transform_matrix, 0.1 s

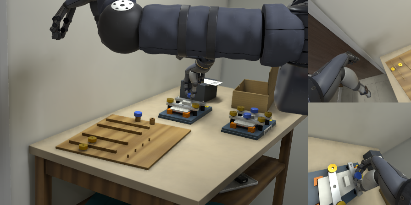R 469 -641 71, 2 -4 -100, 56 -83 4, 20, tips 16 28 124, 24 63 125, 7 64 125, -10 43 56, -22 42 51. L 611 -4 357, 0 0 -100, -100 0 0, 96, tips 15 12 123, 21 -106 124, 4 -106 125, -13 -107 122, -28 -104 102. Base. Camera 72 1142 578, 28 -92 -29, -95 -30 6
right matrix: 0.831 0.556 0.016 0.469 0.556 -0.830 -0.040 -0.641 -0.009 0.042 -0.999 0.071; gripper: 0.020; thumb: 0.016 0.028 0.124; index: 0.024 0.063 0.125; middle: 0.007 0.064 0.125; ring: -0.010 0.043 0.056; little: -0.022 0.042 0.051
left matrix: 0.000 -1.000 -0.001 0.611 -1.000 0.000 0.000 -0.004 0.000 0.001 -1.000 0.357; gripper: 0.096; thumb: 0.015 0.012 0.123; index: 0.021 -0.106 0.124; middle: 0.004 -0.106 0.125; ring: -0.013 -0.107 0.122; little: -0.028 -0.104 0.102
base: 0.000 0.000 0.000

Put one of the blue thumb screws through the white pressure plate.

right matrix: 0.831 0.556 0.016 0.469 0.556 -0.830 -0.040 -0.641 -0.009 0.042 -0.999 0.068; gripper: 0.006; thumb: 0.017 0.039 0.121; index: 0.024 0.058 0.125; middle: 0.006 0.060 0.123; ring: -0.011 0.043 0.056; little: -0.022 0.041 0.051
left matrix: 0.000 -1.000 0.000 0.611 -1.000 0.000 0.000 -0.003 0.000 0.000 -1.000 0.357
